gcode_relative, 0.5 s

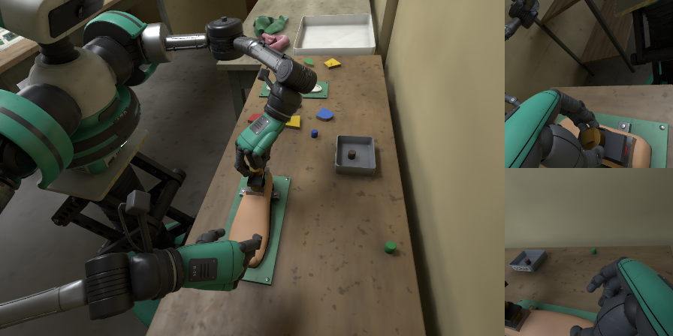R 488 -250 145, 1 77 -64, 100 -1 0, 33, tips 15 14 124, 15 79 126, 6 44 74, -10 40 66, -21 40 59. L 473 -43 114, 0 -3 -100, 74 67 -2, 22, tips 17 -28 124, 24 -64 126, 7 -66 126, -10 -43 56, -22 -42 51. Base. Camera 626 -513 595, -23 68 -70, 97 22 -11

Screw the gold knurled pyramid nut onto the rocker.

T1 G91 G1 X0.0 Y0.0 Z0.0 A0.0 B0.0 C0.0 S32.9
T2 G91 G1 X-0.3 Y-0.7 Z2.6 A0.4 B0.4 C18.8 S28.0
T2 M100 (thumb) 2.2 19.7 5.0
T2 M100 (index) 2.2 -11.6 2.9
T2 M100 (middle) 0.5 -11.5 3.6
T2 M100 (ring) 1.3 0.3 0.3
